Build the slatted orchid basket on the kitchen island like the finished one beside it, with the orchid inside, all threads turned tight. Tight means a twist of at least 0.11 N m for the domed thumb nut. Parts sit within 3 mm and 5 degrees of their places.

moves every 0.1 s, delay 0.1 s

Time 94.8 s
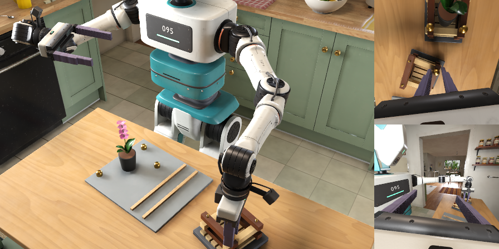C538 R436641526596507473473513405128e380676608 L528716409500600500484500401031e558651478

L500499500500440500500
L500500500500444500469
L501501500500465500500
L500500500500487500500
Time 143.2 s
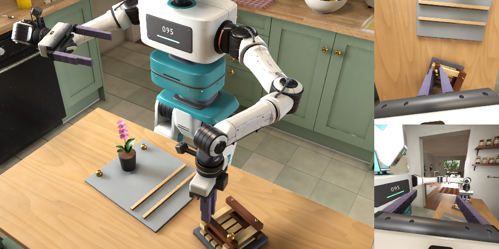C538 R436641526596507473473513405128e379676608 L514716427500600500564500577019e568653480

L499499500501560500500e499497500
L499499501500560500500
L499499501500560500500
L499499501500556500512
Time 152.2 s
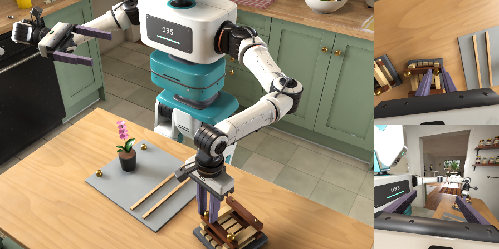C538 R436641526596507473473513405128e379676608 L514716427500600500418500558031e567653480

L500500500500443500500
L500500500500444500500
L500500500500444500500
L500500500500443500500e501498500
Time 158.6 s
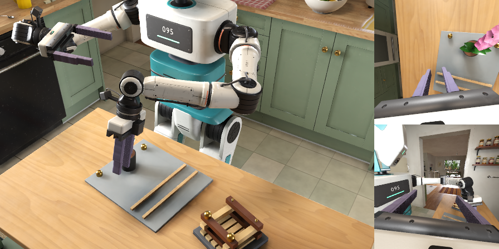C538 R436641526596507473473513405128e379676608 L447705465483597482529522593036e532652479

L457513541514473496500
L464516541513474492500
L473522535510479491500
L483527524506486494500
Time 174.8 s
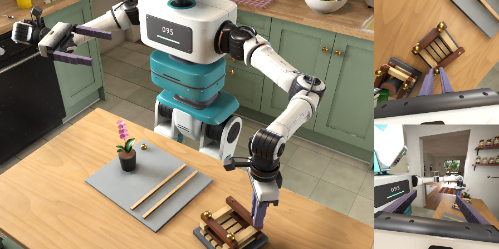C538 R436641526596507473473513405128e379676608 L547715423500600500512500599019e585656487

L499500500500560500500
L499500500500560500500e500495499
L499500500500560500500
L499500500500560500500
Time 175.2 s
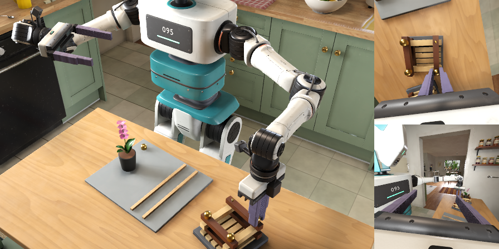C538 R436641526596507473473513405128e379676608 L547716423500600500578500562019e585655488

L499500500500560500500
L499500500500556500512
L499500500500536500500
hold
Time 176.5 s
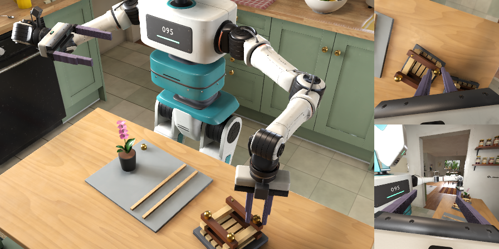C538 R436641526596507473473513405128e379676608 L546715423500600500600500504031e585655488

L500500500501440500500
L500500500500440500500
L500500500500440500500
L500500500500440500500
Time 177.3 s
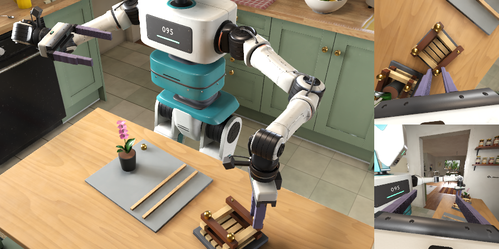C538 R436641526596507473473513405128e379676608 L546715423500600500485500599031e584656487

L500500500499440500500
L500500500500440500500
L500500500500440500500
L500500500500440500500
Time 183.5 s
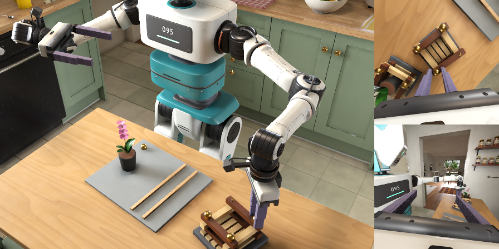C538 R436641526596507473473513405128e379676608 L546715423500600500463500593030e584656487

L500500500500440500500
L500500500500440500500
L500500500499440500500
L500500500499440500500
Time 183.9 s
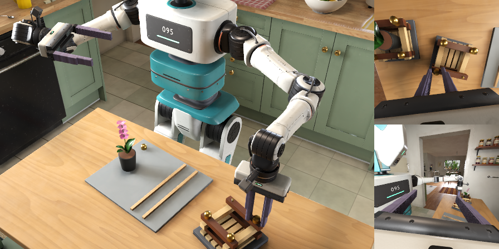C538 R436641526596507473473513405128e379676608 L546716423500600500404500529030e585657487

L500500500500440500500e501496500
L500500500501440500500
L500499500500440500500
L500500500500440500500
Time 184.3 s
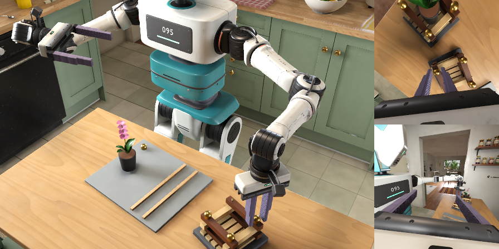C538 R436641526596507473473513405128e379676608 L546715423500600500418500443030e585656487

L500500500500440500500
L500501500500440500500
L500500500500440500500
L500500500500440500500
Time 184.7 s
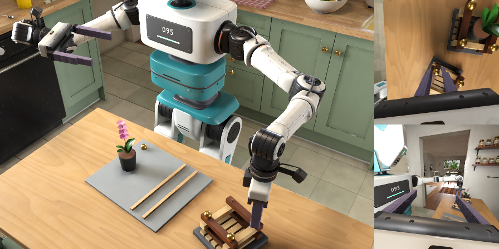C538 R436641526596507473473513405128e379676608 L546716423500600500493500400030e585656488

L500500500500444500469
L500500500500465500500
L500500500501487500500
hold
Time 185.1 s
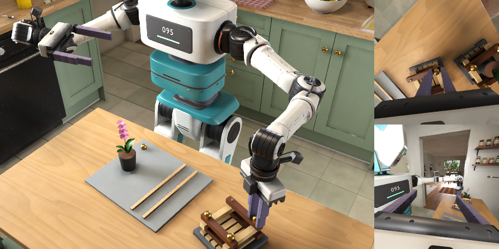C538 R436641526596507473473513405128e379676608 L546715423500600500546500411020e585657487

hold
hold
L500500500500500500500
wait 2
L500500500500525500500
L500500500500550500500
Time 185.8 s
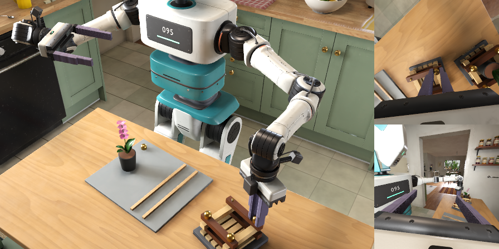C538 R436641526596507473473513405128e379676608 L546715423500600500532500405020e585657487

L500500500500559500500
L500500500500560500500
L500500500500560500500
L500500500500560500500
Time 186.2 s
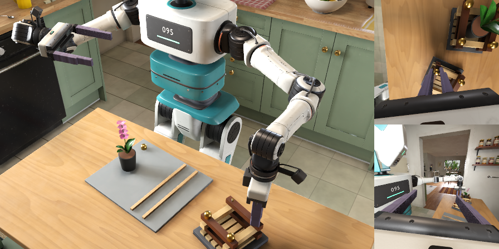C538 R436641526596507473473513405128e379676608 L546716423500600500447500415020e585657487

L500500499500560500500
L500500499500560500500
L500500499500560500500e500497500
L500500499500560500500
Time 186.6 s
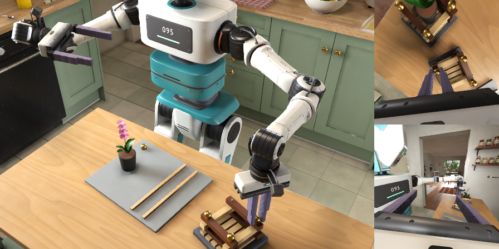C538 R436641526596507473473513405128e379676608 L547716424500600500401500489020e585656488

L499500499500560500500
L499500499500560500500
L499500499500560500500
L499500499500561500500
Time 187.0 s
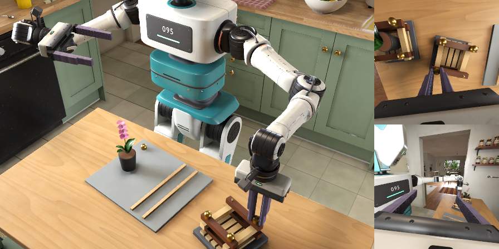C538 R436641526596507473473513405128e380676608 L547716424500600500429500571020e585656488

L499500499500561500500
L498500499500560500500
L498500499500560501500
L498500500500560501500
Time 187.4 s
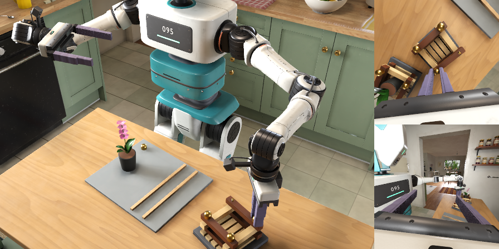C538 R436641526596507473473513405128e380676608 L547716423500600500511500599020e585656488

L498500500500560500500
L498500500500560500500e500495499
L498500500500561500500
L499499500500560500500
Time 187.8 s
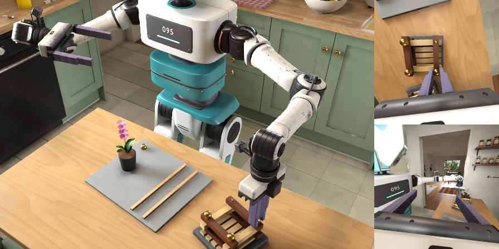C538 R436641526596507473473513405128e379676608 L547716423500600500585500553020e585655488

L499499501501560500500
L499499501501556500511
L499499501500536500500
L499499501500513500500
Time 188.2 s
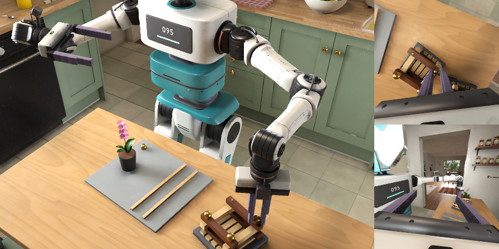C538 R436641526596507473473513405128e379676608 L547716423500600500598500481020e585655488

hold
hold
hold
L500501499500500500500
hold
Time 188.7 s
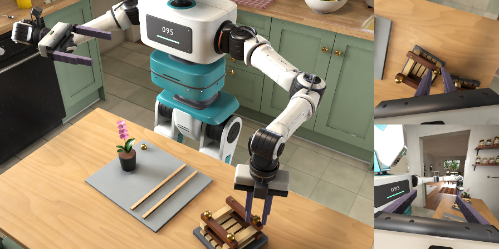C538 R436641526596507473473513405128e379676608 L546715423500600500598500479031e585655487

L500500500
hold
hold
L501500500500477500500
L501500500500453500500
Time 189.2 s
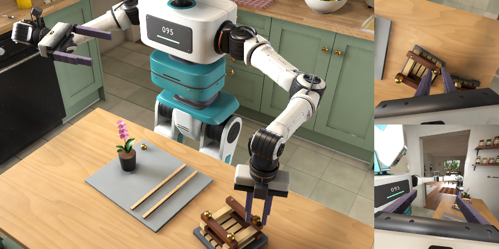C538 R436641526596507473473513405128e379676608 L546715423500600500600500492031e585655487

L500500500500444500500
L500500500500444500500
L500500500500444500500
L500500500500444500500
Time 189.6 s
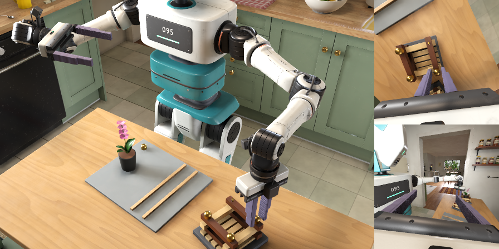C538 R436641526596507473473513405128e379676608 L547715423500600500573500569031e585656487

L499500500500444500500
L500500500500444500500
L500500500500443500500
L500500500500443500500
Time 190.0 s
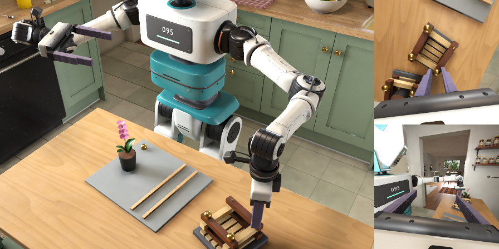C538 R436641526596507473473513405128e379676608 L546715423500600500497500600031e584656487

L500500500500444500500e501496500
L500500500500444500500
L500500500500444500500
L500500500500444500500
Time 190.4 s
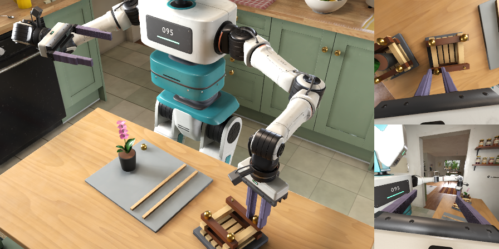C538 R436641526596507473473513405128e379676608 L546715423500600500423500564031e584655487

L500500500500444500500
L501500500500444500500
L501500500500443500500
L500500500500443500500
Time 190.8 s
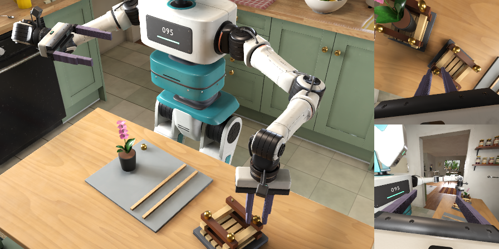C538 R436641526596507473473513405128e379676608 L547715423500600500400500496031e585656487

L499500500500444499500
L500500500500444499500
L500500500500444500500
L500500500500448500494
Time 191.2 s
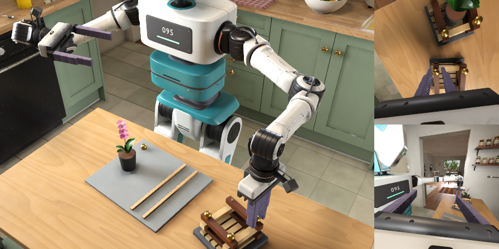C538 R436641526596507473473513405128e379676608 L546715423500600500437500423031e584657487

L500500500500467500500
L500500500500488500500
hold
hold
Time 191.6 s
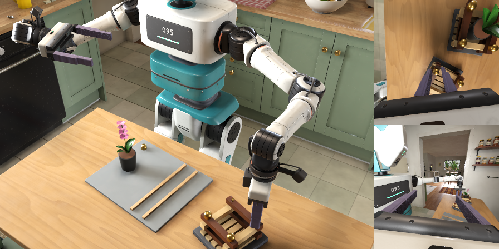C538 R436641526596507473473513405128e379676608 L546715423500600500472500404026e585657487

L500500500500500500494
hold
L500500500500500500494
hold
L500500500500500500494
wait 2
L500500500500523500500
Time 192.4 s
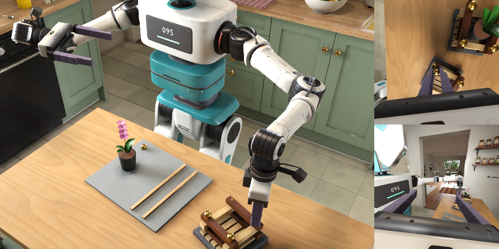C538 R436641526596507473473513405128e379676608 L546715423500600500472500404020e585657487

L500500500500546500500
L500500500500554500500
L500500499500554500500
L500500499500555500500
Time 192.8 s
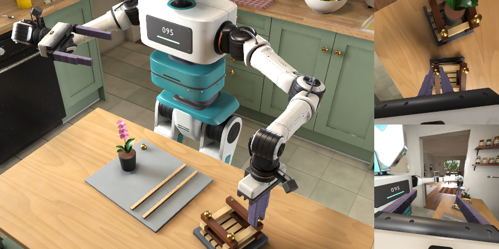C538 R436641526596507473473513405128e379676608 L547716423500600500415500448020e584657487

L500500499500555500500e500497500
L499500499500555500500
L499500499500555500500
L499500499500555501500
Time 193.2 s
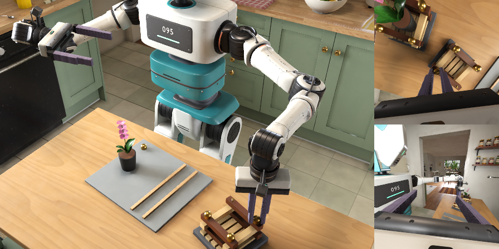C538 R436641526596507473473513405128e379676608 L547716423501600500404500527020e584656487

L499500499500555501500
L499500499500555501500
L499500499500555501500
L499500499500555501500
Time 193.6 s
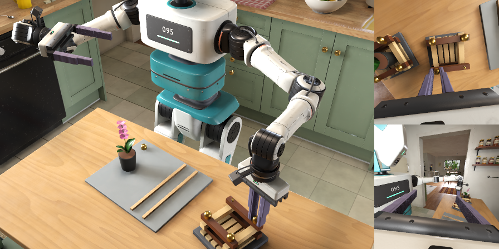C538 R436641526596507473473513405128e379676608 L547716423500600500446500584020e585656487

L499500500500555501500
L499500500500555501500
L499500500500555500500
L499500500500555500500e500495499
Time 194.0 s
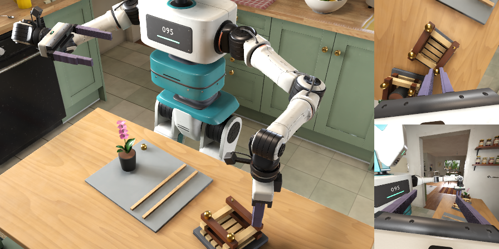C538 R436641526596507473473513405128e379676608 L547716423500600500535500594020e585656487

L499500500500555500500
L499500500500555500500
L499500500500551500500
L499500499500532500500
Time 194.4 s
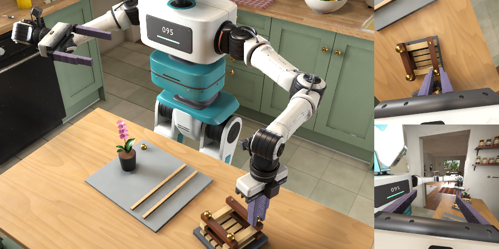C538 R436641526596507473473513405128e379676608 L547716423500600500591500541019e585655488

L499500500500513500500
hold
hold
hold
L499500500500516500500
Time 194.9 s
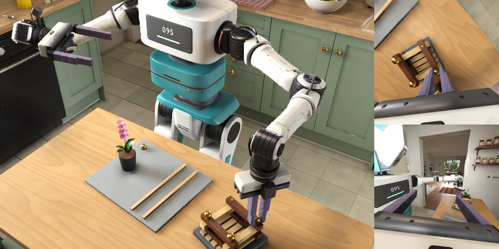C538 R436641526596507473473513405128e379676608 L547716423500600500595500531019e585655488

L499500500500530500500
L499500499500523500500
L499500499500509501500
hold
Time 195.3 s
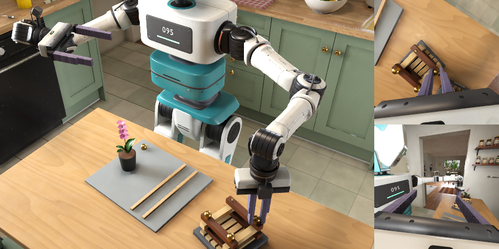C538 R436641526596507473473513405128e379676608 L547716423501600500600499503020e585655487

hold
hold
L499500500500500500512
hold
hold
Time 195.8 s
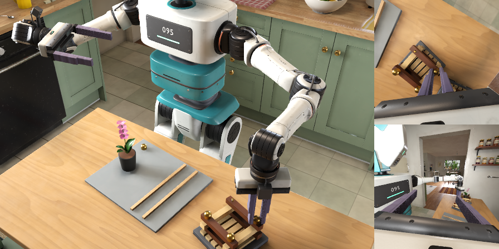C538 R436641526596507473473513405128e379676608 L546716423500600500600500502032e585655487

hold
L501495500
L501488500
L495481505498497500504
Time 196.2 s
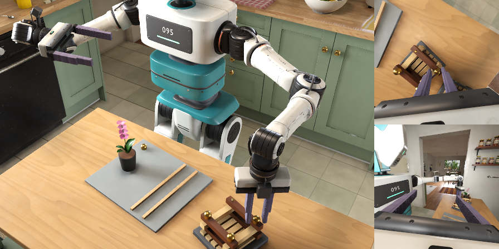C538 R436641526596507473473513405128e379676608 L546713423500600500600500502032e585654487

L486478515495491501500
L475480525491485503500
L466487535489479504500
L461494541491476505500
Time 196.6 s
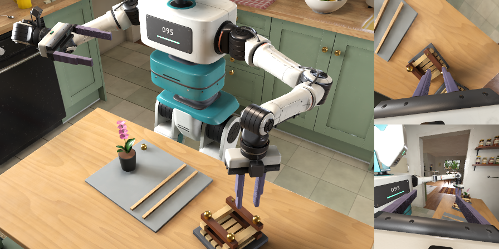C538 R436641526596507473473513405128e379676608 L536705433498599487597505522036e592653492

L459498543494476507500
L459500544497476508500
L459501545500475508500
L458502546502475508500
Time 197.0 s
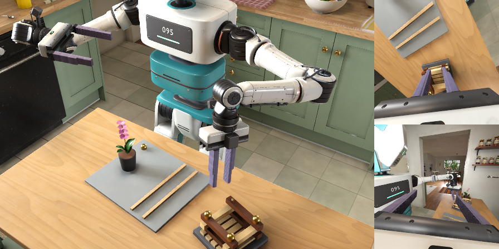C538 R436641526596507473473513405128e379676608 L521704450495598479585515551036e593653493

L458504547504476508500e480501487
L459504547506476507500
L460503547507476506500
L460503547507476505500
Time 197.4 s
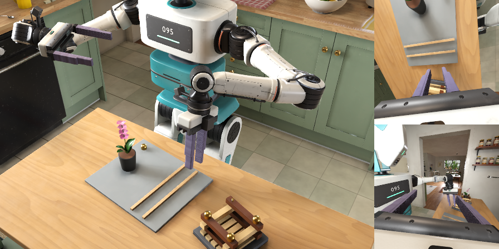C538 R436641526596507473473513405128e379676608 L501706472492598483555519581036e580655485

L460503547508475504500
L460503547508475503500
L461504546508475501500e446503489
L461505546508475500500e443501493
